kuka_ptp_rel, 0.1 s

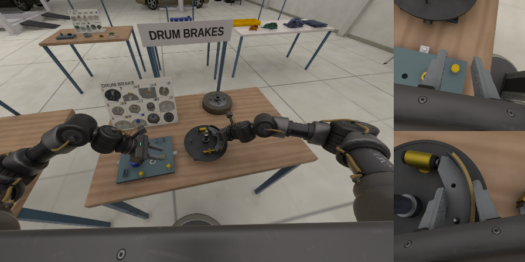R joints 66 39 -91 107 -31 -37 -84, 586 -127 62, 57 39 -72, 56 -83 -1, 37. L joints 46 51 -50 130 -66 -8 -108, 413 152 134, 13 -68 -72, -98 -19 0, 35. Torso joints 822. Base. Head -1 51. Camera 127 -1 644, 63 -1 -78, -2 -100 0

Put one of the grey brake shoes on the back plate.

R: PTP_REL {A1 0.00, A2 -0.04, A3 0.00, A4 -0.07, A5 -0.01, A6 0.03, A7 0.00}
R: GRIP(27.1)
L: PTP_REL {A1 -0.01, A2 0.00, A3 0.00, A4 -0.07, A5 0.01, A6 0.04, A7 -0.06}
